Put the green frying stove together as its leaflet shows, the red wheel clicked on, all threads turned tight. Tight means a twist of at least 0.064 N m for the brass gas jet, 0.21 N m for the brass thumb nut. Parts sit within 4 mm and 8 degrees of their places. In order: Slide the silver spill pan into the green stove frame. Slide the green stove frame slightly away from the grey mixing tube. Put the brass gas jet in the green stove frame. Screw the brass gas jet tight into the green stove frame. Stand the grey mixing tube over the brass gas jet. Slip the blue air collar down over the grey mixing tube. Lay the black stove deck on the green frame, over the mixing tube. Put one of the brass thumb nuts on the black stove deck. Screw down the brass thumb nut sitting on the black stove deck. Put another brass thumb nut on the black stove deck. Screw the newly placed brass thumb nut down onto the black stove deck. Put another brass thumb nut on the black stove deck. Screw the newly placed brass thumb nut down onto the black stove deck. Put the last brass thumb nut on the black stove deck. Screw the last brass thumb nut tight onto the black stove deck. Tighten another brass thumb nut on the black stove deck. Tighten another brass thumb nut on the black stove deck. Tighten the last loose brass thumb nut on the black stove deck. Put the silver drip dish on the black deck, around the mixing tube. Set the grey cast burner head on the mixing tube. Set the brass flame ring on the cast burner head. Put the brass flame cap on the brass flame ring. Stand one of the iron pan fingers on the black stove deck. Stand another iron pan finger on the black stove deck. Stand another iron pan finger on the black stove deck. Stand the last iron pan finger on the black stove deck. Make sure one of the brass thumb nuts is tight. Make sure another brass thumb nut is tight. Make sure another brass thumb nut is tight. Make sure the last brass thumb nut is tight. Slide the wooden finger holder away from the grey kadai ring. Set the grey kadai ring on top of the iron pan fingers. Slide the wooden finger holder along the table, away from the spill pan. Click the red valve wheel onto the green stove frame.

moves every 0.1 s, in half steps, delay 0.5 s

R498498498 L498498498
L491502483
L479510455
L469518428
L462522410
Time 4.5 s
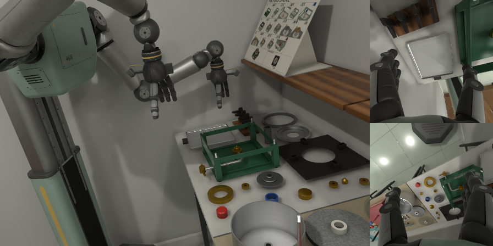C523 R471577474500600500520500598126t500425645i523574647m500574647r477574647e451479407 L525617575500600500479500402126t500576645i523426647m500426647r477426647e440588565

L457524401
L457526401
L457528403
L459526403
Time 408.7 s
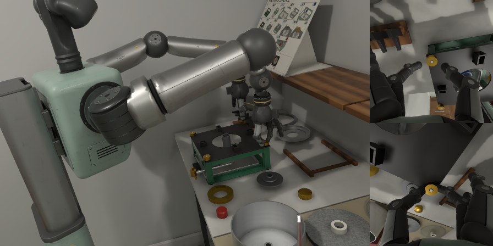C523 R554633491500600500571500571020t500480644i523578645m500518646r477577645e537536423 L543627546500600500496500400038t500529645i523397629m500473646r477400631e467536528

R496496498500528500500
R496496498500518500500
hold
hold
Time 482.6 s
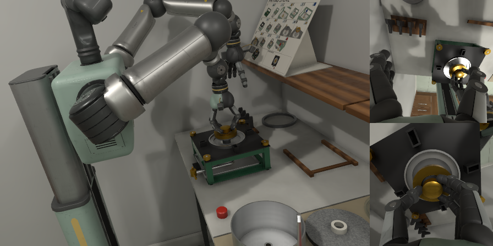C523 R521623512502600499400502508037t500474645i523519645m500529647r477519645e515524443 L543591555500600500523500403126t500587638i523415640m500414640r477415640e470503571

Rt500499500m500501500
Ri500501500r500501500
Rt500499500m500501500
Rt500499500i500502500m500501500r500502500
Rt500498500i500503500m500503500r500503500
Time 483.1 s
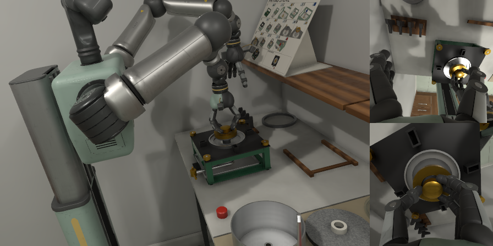C523 R521623512502600499400502508037t500474645i523518645m500529647r477519645e515524443 L543591555500600500523500403126t500587638i523415640m500414640r477415640e470503571

Rt500495500i500508501m500507500r500508501
Rt500493500i500512501m500510500r500511501
Ri500511501m500510500r500510501
Rm500510500
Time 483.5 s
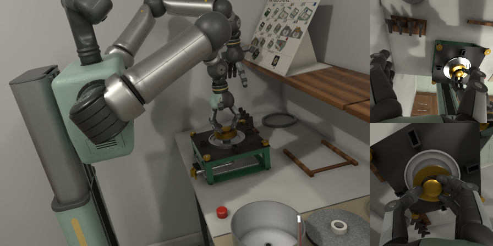C523 R521623512502600499400502508040t500472645i523519645m500530647r477520645e515524443 L543591555500600500523500403126t500587638i523415640m500414640r477415640e470503571

Rm500508500
Ri500502501r500503501
R496498498
R494496498i500501500m500501500
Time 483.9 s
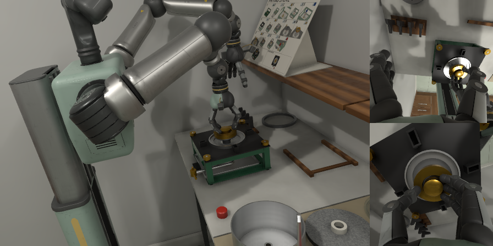C523 R521623512502600499400502508050t500467645i523529646m500535647r477529646e515524443 L543591555500600500523500403126t500587638i523415640m500414640r477415640e470503571

R494482498m500496500r500503500
R496462496m500494500r500502500
R498464496m500493500r500500499
Rm500494500r500499500
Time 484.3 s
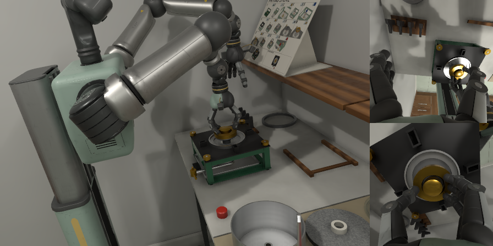C523 R521623512501600499400502508059t500465645i523533647m500542647r477532647e515524443 L543591555500600500523500403126t500587638i523415640m500414640r477415640e470503571

R498496498
hold
hold
R515484487
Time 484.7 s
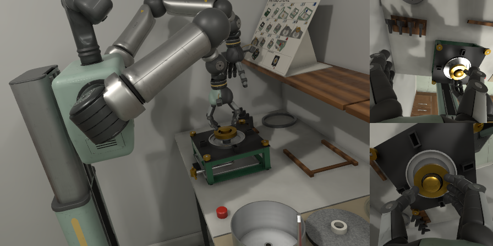C523 R520617512502600499400502508054t500465645i523533646m500538647r477534647e514521442 L543591555500600500523500403126t500587638i523415640m500414640r477415640e470503571

R536466474502498500500
R559450460502500502500
R577442451
R585436448502500502500
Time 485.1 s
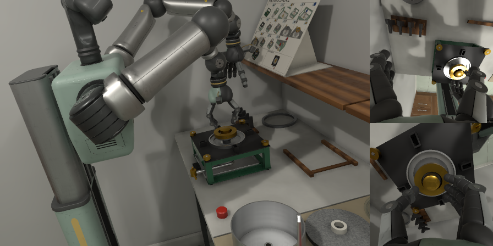C523 R521617512502600499400502508051t500465645i523533646m500534647r477534647e514521442 L543591555500600500523500403126t500587638i523415640m500414640r477415640e470503571

R583438450
R569446457e483468491
R556456466500500500500e480468501
R533472478e486482505
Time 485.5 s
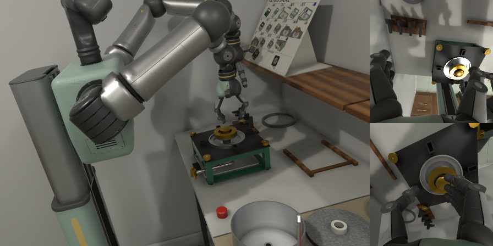C523 R531609506501600499400501508051t500465645i523533646m500534647r477533647e514518437 L543591555500600500523500403126t500587638i523415640m500414640r477415640e470503571

hold
R500498496
hold
hold
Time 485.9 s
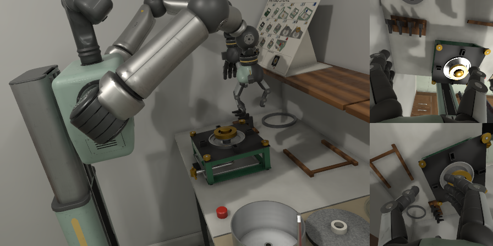C523 R548597497500600500400500508051t500465645i523533646m500534647r477533647e513511430 L543591555500600500523500403126t500587638i523415640m500414640r477415640e470503571

B503497507
B509491523
B517484540
B522480551
B523479554
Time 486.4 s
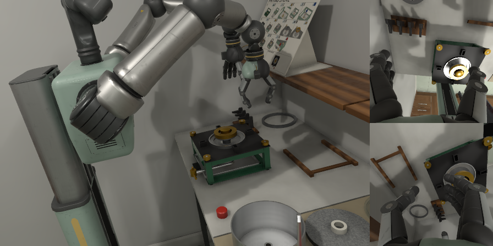C523 R551594495500600500400500508051t500465645i523533646m500534647r477533647e511508431 L543591555500600500523500403126t500587638i523415640m500414640r477415640e470503571

B520482548
B514488533
B505495514
hold
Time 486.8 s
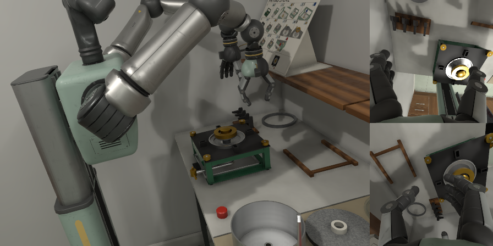C523 R553594503500600500400500499051t500465645i523533646m500534647r477533647e521508437 L540591562500600500531500405126t500587638i523415640m500414640r477415640e466503571

hold
hold
hold
hold
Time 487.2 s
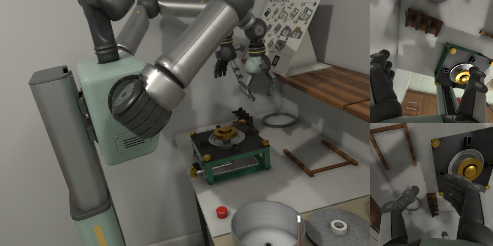C523 R557595515500600500401500487051t500465645i523533646m500534647r477533647e530508444 L537591571500600500542500409126t500587638i523415640m500414640r477415640e461502572

hold
hold
hold
R500508466 L503520514506482500500t500494504i500502502m500504503r500504503
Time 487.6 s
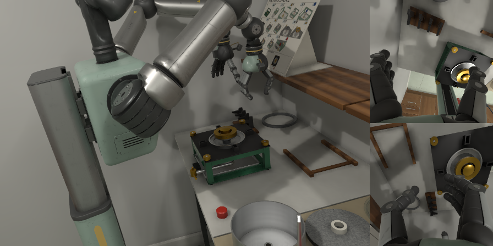C523 R555594515500600500401500487051t500465645i523533646m500534647r477533647e530508444 L535591571500600500542500409126t500587638i523415640m500414640r477415640e461503572

R504522434 L512546533512460501500t500490506i500506504m500508505r500508505
R510532411 L519564543518444501500t500487506i500509505m500511506r500511506
R511536397 L521570551522436499500t500486505i500511506m500512505r500512505
R509536393 L518572555524434494500i500511504m500512503r500512503
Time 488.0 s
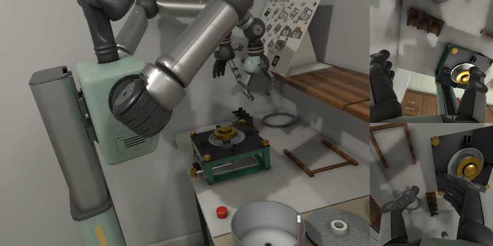C523 R556595515500600500401500487051t500465645i523533646m500534647r477533647e530508443 L536591572500600500542500409126t500587638i523415640m500414640r477415640e461503572

R505534397e522508414 L514572557525432490500t500495501i500510502m500510501r500511501
R504526416e514506433 L514572555527432488500i500510501m500510500r500510500
R504520436e509508449 L516576555529434486500t500499500i500510500m500509500r500510500
R502512464 L515578551529434482500t500496500i500510500m500510500r500510500
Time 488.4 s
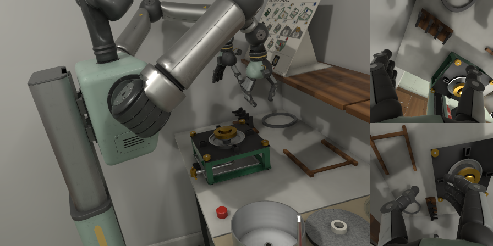C523 R558600501500600500401500487051t500465645i523533646m500534647r477533647e538509426 L539602580498600509569508428126t500578643i523421644m500422644r477422645e469510573

L513576545527438480500t500492500i500511500m500511500r500511500
L508564532517454485500t500490500i500511500m500512500r500511500
L501552518509470487500t500490499i500511500m500512500r500512500
L498528506505486492500t500490499i500511500m500512500r500511500
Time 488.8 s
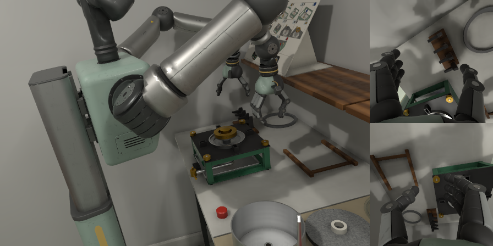C523 R560607481500600501401500487051t500465645i523533646m500534647r477533647e542510409 L542619593494596526596513474117t500571645i523434647m500436646r477436647e479522572

Lt500491499i500510500m500505500r500505500
Lt500490500i500505500m500505500r500505500
Lt500490500i500504500
Lt500489500
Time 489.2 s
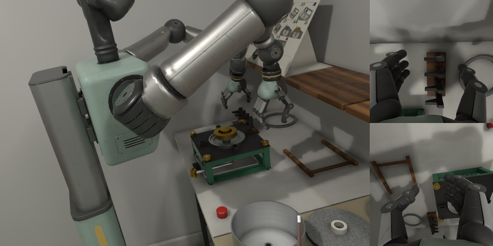C523 R560608478500600500401500487051t500465645i523533646m500534647r477533647e542510408 L545634602491592539599502516097t500563646i523447647m500448646r477449647e485535571

Lt500498500i500503500m500502500r500502500
Lt500495500i500505500m500505500r500505500
R498500500 L496496500t500499500i500501500m500501500r500501500
Lt500496500r500499500
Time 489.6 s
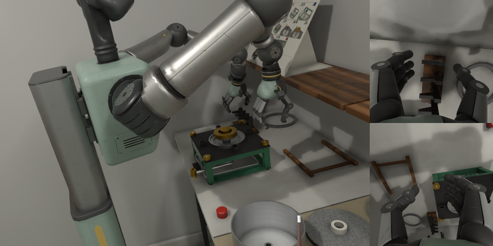C523 R560608478500600500401500487051t500465645i523533646m500534647r477533647e542510408 L545637603492591540598500520079t500553645i523456647m500457646r477457647e485536571

L498498498t500495500i500501500m500501500r500501500
Lt500497500i500499500m500499500r500498500
Lm500499500
L500500500
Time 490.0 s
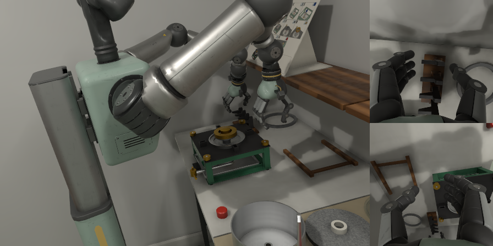C523 R560608478500600500401500487051t500465645i523533646m500534647r477533647e542510409 L545637603492591540598500520069t500547645i523460647m500460646r477460647e485536571

L502506506500504500500
L502514506e508524499
L502522502500502500500e506534504
R498498498 L500524500e506536504
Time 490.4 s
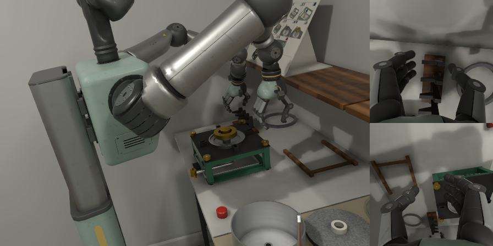C523 R560608478500600500401500487051t500465645i523533646m500534647r477533647e542510409 L545637603492591540598500520065t500543645i523460647m500460646r477460647e485536571

L498522500e506526500
L496516498
hold
hold
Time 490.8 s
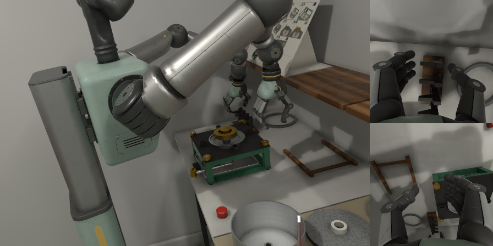C523 R560608478500600500401500487051t500465645i523533646m500534647r477533647e542510409 L546639604493591540598500518066t500543645i523459647m500459646r477459647e486539572

L498498498
hold
Lt500497500i500503500m500504500r500503500
Lt500493500i500507500m500507500r500507500
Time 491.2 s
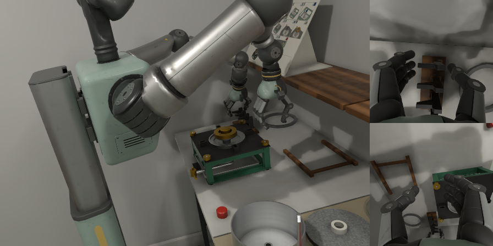C523 R560608478500600500401500487051t500465645i523533646m500534647r477533647e542510409 L546644604493591540598500517066t500543645i523459647m500459646r477459647e486542573

Lt500490500i500510500m500510500r500510500
Lt500488500i500512500m500512500r500512500
Lt500488500i500511500m500511500r500511500
Lt500495499i500501500m500502500r500501500
Lt500490497i500501499m500507498r500501499
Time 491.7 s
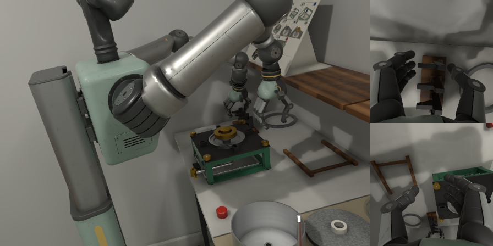C523 R560608478500600500401500487051t500465645i523533646m500534647r477533647e542510409 L546644604493591540598500517062t500541645i523461647m500462646r477461647e486542573

Lt500485495i500502498m500511497r500502498
Lt500486496m500512497
Lt500484496i500507499m500518497r500507499
Lt500486497
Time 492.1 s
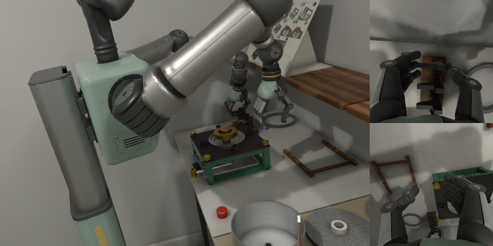C523 R560608478500600500401500487051t500465645i523533646m500534647r477533647e542510409 L546644604493591540598500517052t500535646i523473647m500465648r477472647e486542573

Lt500486497m500520497
Lt500486497i500503500m500521496r500503500
Lt500485497m500522496
hold
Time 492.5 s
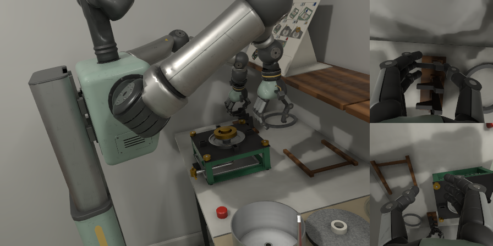C523 R560608478500600500401500487051t500465645i523533646m500534647r477533647e542510409 L546644604493591540598500517051t500531644i523475645m500463647r477474645e486543573

hold
hold
L499496482
L500496468
L502496464
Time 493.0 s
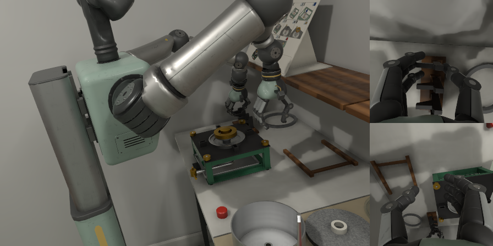C523 R560608478500600500401500487051t500465645i523533646m500534647r477533647e542510409 L546644604493591540598500517050t500531644i523480645m500463647r477479645e486543573

L502496468
L501496480
hold
hold
